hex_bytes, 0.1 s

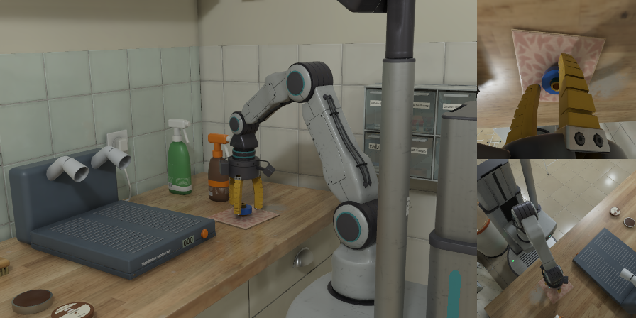R 2 464 1432, -3 100 4, 36 -2 93, 61. Camera 492, -1 22 98, 100 2 0

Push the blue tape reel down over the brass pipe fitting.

8038047A27F081A8005E4
